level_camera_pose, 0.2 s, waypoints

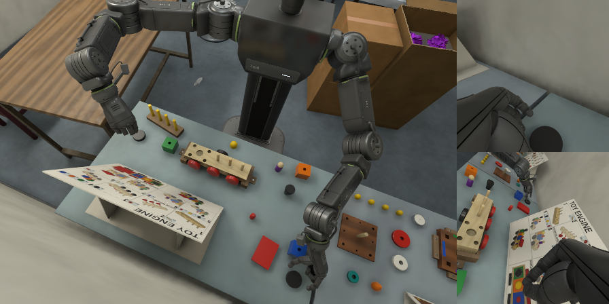R -246 593 372, 0 100 0, 61 0 -79, 0, tips 11 35 104, 16 43 106, 6 37 57, -8 35 51, -18 33 46. L 260 762 -16, -46 81 -36, -61 0 79, 42, tips 12 -2 105, 12 -77 105, 5 -37 63, -9 -33 55, -18 -33 50. Base. Camera 801, 5 89 46, 100 -6 0
R438648343500600500561500421000t500500500i500500500m500500500r500500500l500500500 L565690246454581464439500579042t500500500i500500500m500500500r500500500l500500500 B500500500

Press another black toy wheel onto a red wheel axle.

Rt501504499i499496499 L564695245454581464439500579042r501500500
